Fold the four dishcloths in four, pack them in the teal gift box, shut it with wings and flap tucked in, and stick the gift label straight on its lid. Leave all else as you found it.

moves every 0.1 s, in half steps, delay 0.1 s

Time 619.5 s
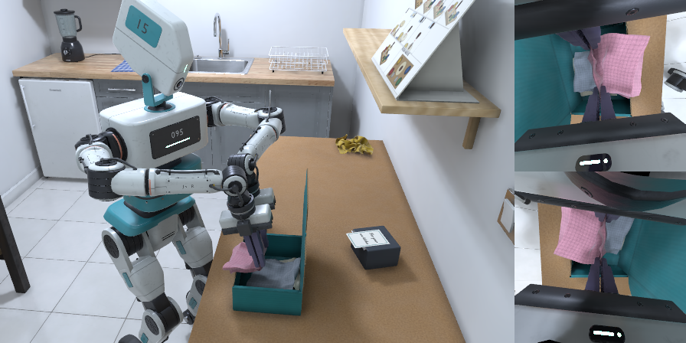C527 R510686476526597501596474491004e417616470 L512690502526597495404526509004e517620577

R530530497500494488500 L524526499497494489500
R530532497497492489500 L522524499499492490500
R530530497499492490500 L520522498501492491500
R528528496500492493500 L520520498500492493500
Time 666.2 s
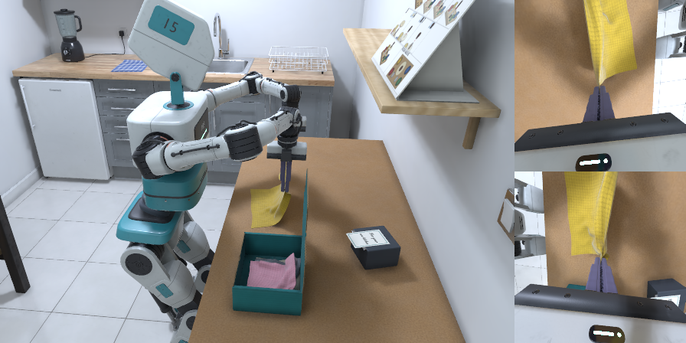C527 R531680567499600500600501491003e497605500 L536680628499600500400499509002e500622694

R554530496 L553530497
R553528495 L551530496
R547526496 L547526496
R541524495e508512517 L542522497
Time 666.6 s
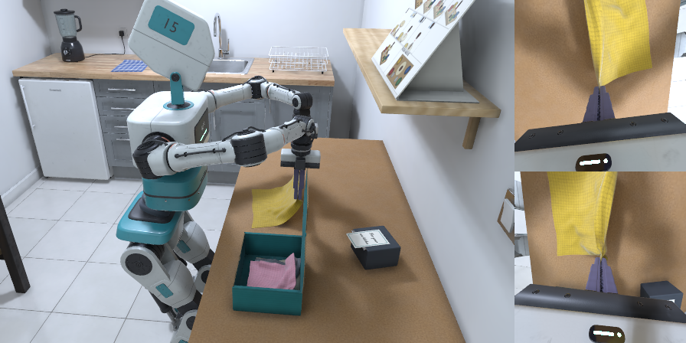C527 R542687566499600500600501491003e501611504 L547687627499600500400499509002e504625689

R531516495 L532516498
R523510497 L522512499
L512506500
hold
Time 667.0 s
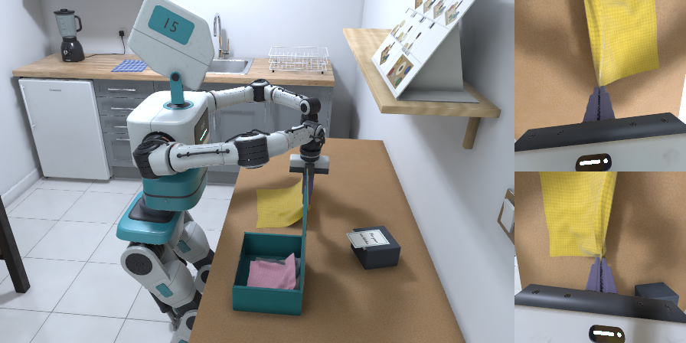C527 R549691565499600500600501491003e502614507 L554691627499600500400499509002e507627685

hold
hold
R501500498
L500498500
R499498497 L494498499
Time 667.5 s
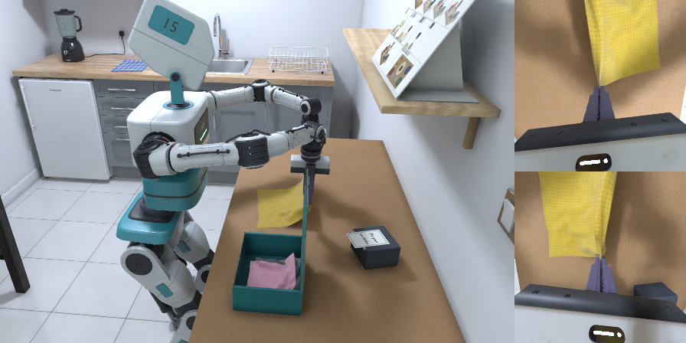C527 R549691565500600500600500491003e502614507 L554691627500600500400500509002e507627685

R500496496500498500500 L486496496500498500500
R500496493500496500500 L479496496
R498496492500496500500 L474496496500498500500
R499496490 L472498492502496501500
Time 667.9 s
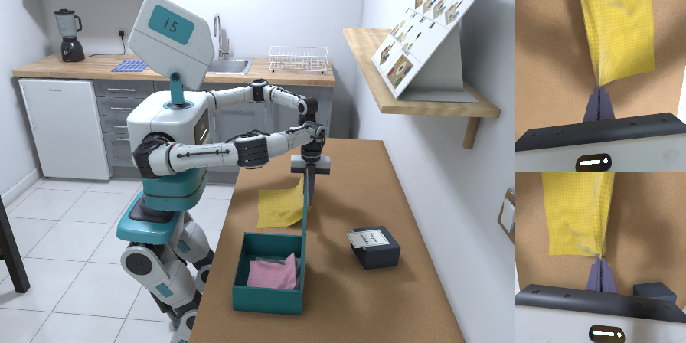C527 R549690564500600500600500493003e502614506 L551690626500600500400500507002e506627686

R499498490500498500500 L474498493502496501500e497494505
R494500491500496500500 L475498494500496500500e497494505
R488502493 L474500496e495498509
R481502493498496499500 L474504496500498500500e494498506
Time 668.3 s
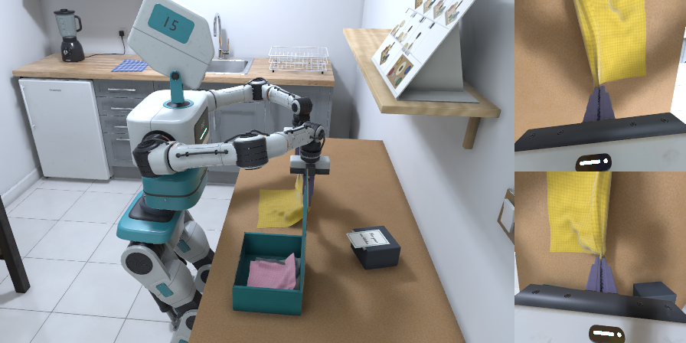C527 R548690562500600501600500496003e501613504 L545690624500600500400500504002e505626688

R476500493 L475502494502496501500
R471500494499498502500e492492483 L473502495
R470500496499498502500 L470502496499498502500
R464508497500498500500 L466510498499498502500
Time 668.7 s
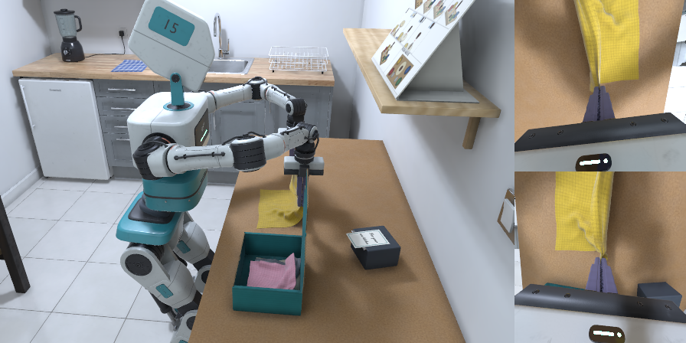C527 R543690561500600500600500498003e500613501 L540690623500600500400500502002e504625689

R462514498500498500500 L463514499
R459516498500498500500 L458518500502498501500
R456522499 L455522501
R456526499499498502500 L455526501
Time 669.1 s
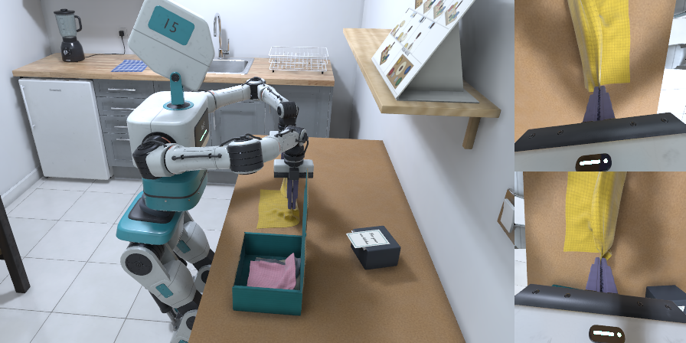C527 R534693561501600500600499499003e498612496 L531694623500600500400500500002e502626692

R458526500e496502491 L458528503500500500500
R461528502e497500493 L462528505
R466528502 L465526504
R468528502 L467528503
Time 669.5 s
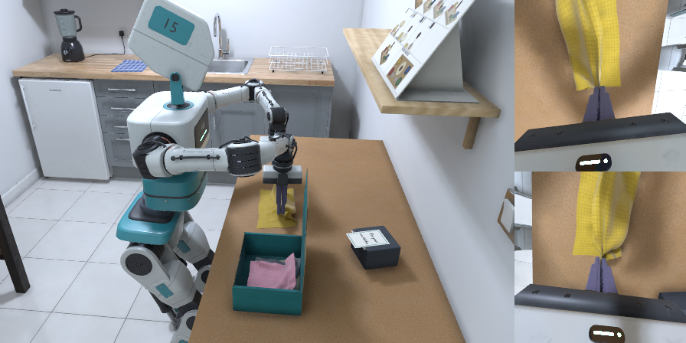C527 R525699561500600500600500500003e497613494 L522699623500600500400500500002e500629695

R468530502 L470530503
R473530502 L473530502
R476528501 L476528501
R480528502 L479528504
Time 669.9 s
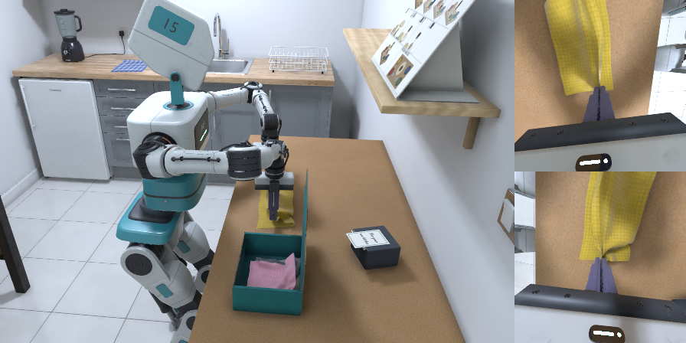C527 R519706562500600500600500500003e498616493 L516706623500600500400500500002e499632696

R483528501 L483528504
R488522500 L489522503
R491516499 L490516501
R496510500 L494510501
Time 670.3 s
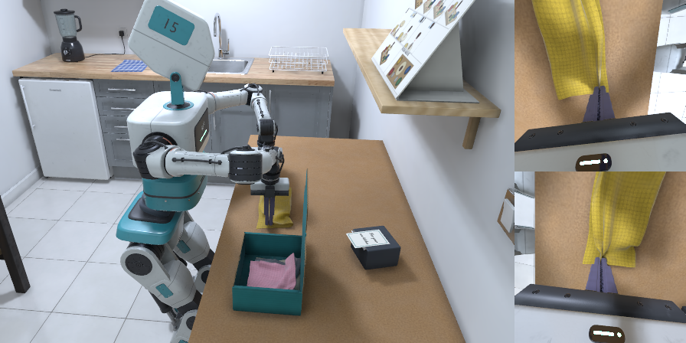C527 R516711562500600500600500500003e498618493 L513711624500600500400500500002e498635697

hold
hold
hold
R497500498
R491500495 L502500501
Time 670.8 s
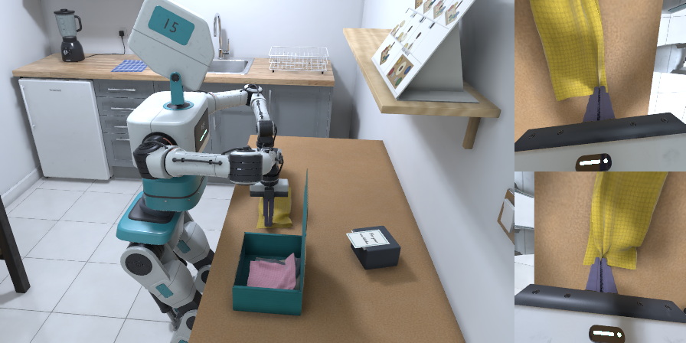C527 R515712562500600500600500500003e498619493 L512712624500600500400500500002e498635697

R489500495
R489500495
R489500498
R489500498500500500510 L499500502500500500510
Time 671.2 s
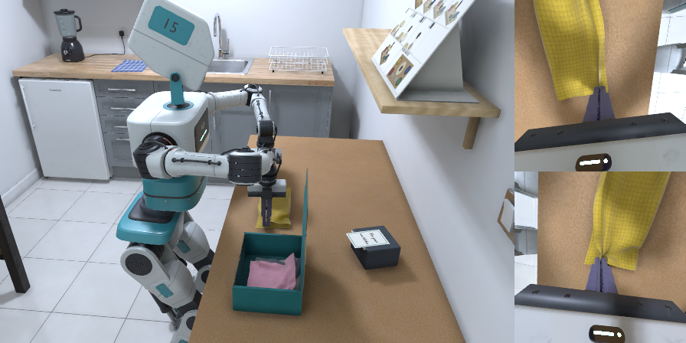C527 R513712562500600500600500500003e498619492 L512712624500600500400500500002e498635697

R487500499 L494500501
R487500499498500499521 L490500501500500500522
R487502499e501492503 L487500502
R485500502e501492503 L486500501
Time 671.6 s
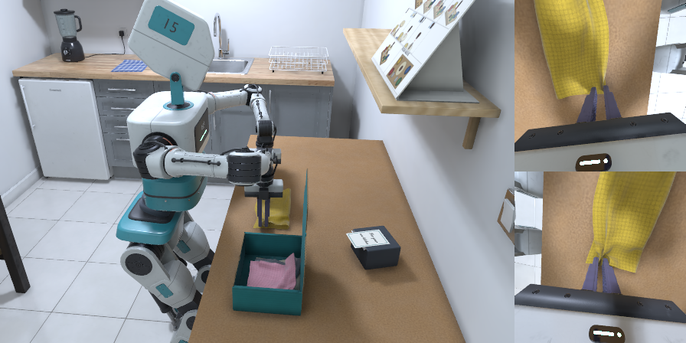C527 R510712561500600500600500500022e498619492 L511712624500600500400500500025e497636698

R489500503e500496500 L487502502
R492500502 L490502501
R493500500 L493500500
R494498501 L494498501
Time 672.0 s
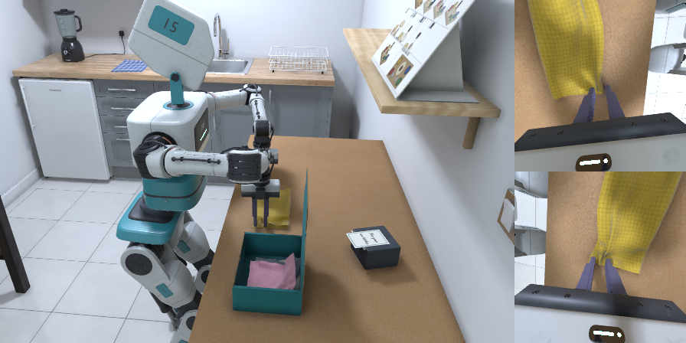C527 R508712562500600500600500500024e498618492 L509712624500600500400500500024e497636698

R494490501 L496490500
R496478502 L497478501
R498464499 L497464501
R498456499 L498456499
